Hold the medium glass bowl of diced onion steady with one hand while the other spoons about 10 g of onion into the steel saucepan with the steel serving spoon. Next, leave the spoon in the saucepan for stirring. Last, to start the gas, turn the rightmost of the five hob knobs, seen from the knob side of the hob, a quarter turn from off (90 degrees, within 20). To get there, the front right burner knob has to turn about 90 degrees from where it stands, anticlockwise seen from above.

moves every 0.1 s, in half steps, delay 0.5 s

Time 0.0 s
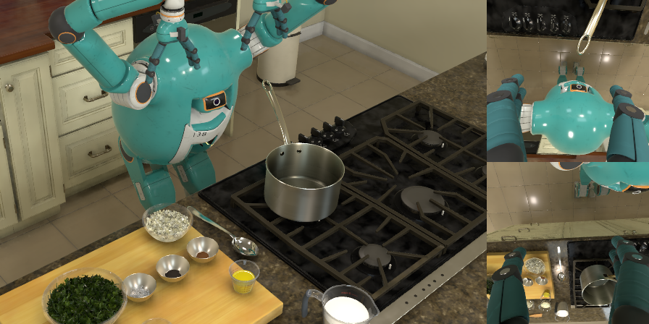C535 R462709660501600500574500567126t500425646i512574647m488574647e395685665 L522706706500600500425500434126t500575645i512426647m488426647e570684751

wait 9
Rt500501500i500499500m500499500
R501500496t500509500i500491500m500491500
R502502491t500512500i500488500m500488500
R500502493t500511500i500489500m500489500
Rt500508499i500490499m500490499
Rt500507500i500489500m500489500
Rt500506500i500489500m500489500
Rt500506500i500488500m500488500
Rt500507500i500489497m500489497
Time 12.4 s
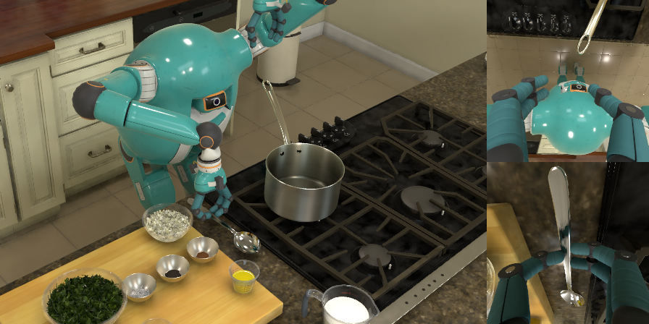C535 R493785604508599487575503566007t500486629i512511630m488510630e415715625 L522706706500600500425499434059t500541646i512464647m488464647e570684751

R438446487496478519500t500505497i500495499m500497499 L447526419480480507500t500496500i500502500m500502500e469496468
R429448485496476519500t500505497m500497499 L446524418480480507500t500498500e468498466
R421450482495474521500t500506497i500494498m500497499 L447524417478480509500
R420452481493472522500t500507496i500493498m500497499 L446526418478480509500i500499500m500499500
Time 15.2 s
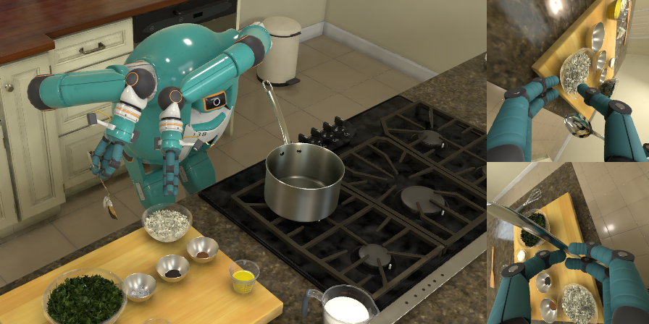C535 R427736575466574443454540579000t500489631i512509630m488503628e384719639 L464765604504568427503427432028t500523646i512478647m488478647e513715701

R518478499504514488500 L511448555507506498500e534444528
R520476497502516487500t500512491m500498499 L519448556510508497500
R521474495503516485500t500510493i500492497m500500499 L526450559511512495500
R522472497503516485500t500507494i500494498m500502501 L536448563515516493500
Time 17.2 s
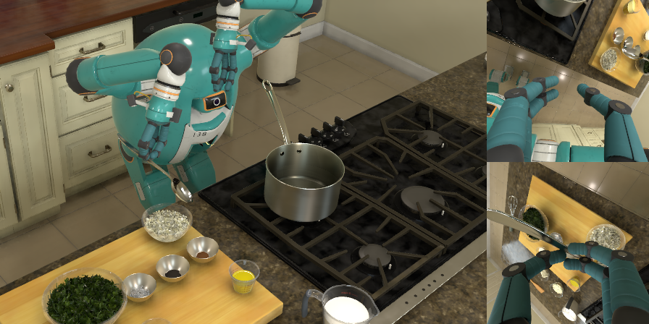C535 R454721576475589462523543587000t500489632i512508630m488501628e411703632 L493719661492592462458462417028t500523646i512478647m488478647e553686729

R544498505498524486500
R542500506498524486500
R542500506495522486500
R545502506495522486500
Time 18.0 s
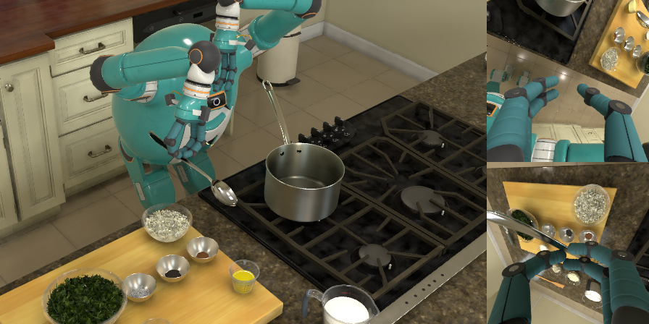C535 R475721578482592466563537569000t500489632i512508630m488500627e426700631 L493719660493592463458463417028t500523646i512478647m488478647e552686729

R550518509491522489500
R550518509491522489500
R549520511491522488500
R545522510493520490500
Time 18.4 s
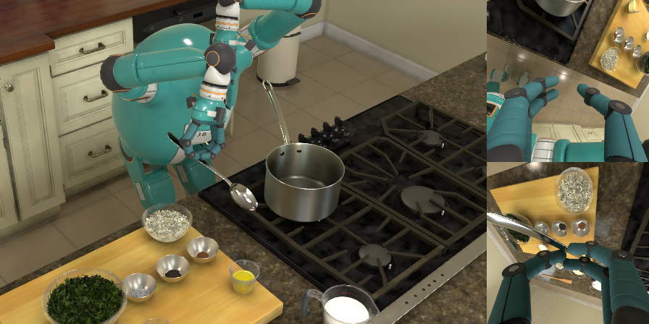C535 R485723579485592465577533555000t500489632i512508630m488500627e432699631 L493719660493592463458463417028t500523646i512478647m488478647e552686729

R537526510493518490500
R530532510494516491500
R522536507496514492500
R515538506495510494500
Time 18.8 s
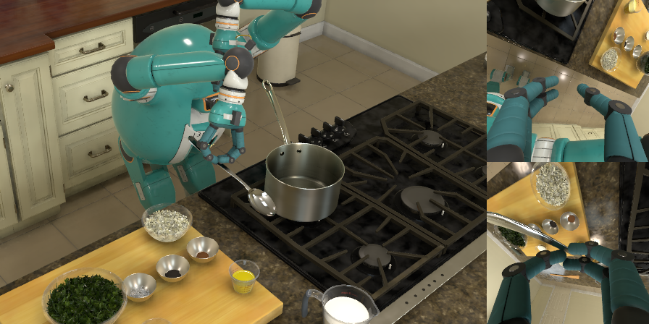C535 R496727582486591461588529538000t500489632i512508630m488500627e439699631 L493719660493592463458463417028t500523646i512478647m488478647e552686729

R511540505496508495500
R505538504498506496500
R503532502
R500518500498502499500
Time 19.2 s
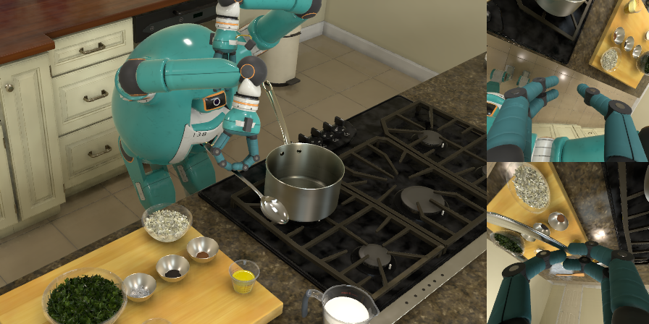C535 R504733584487590459594525524000t500489632i512508630m488500627e443701631 L493719660493592463458463417028t500523646i512478647m488478647e552686729

R500504500
hold
hold
hold
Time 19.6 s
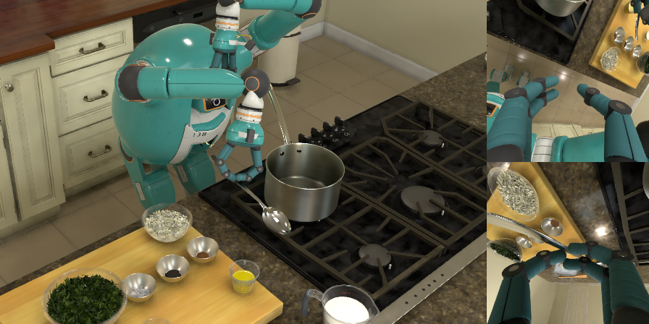C535 R506741584487590457596522519000t500489632i512508630m488500627e443704629 L493719660493592463458463417028t500523646i512478647m488478647e552686729

R495512506
R489526512e482500497
R483538517
R479544522503500500500
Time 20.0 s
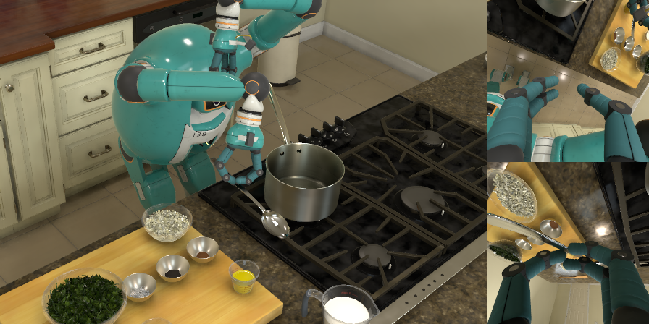C535 R506743584487589457596522517000t500489632i512508630m488500627e443705629 L493719660492592463458463417028t500523646i512478647m488478647e552686729

R478552523
R478556523503502500500
R477558525
R477556525
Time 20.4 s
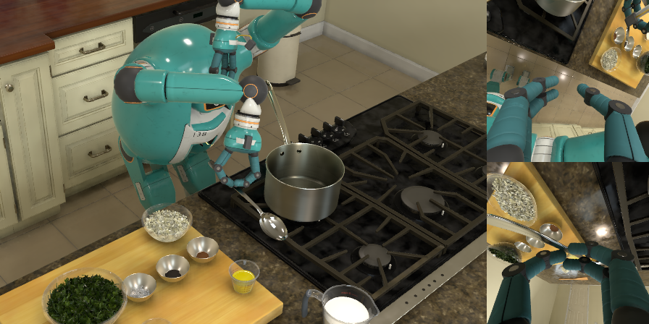C535 R505746586487589457596522517000t500489632i512508630m488500627e441705628 L493719660492592463458463417028t500523646i512478647m488478647e552686729

R478554523503500500500
R481550523
R483546520502502501500
R485542517502500501500
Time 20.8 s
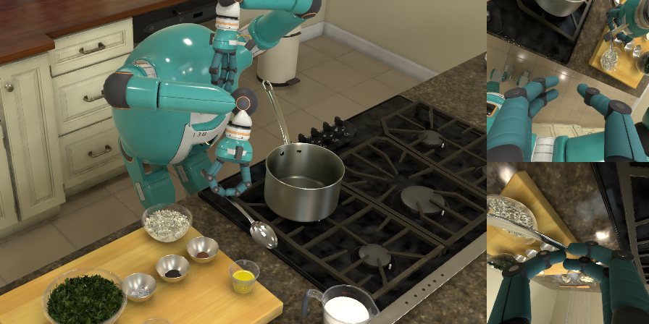C535 R500758591487590458596522517000t500489632i512508630m488500627e434708626 L493719660492592463458463417028t500523646i512478647m488478647e552686729

R489534512504500501500e490520493
R496526509e495546484
R497524508e493578475
R492530507502500501500t500509493i500493498m500501500e491584476
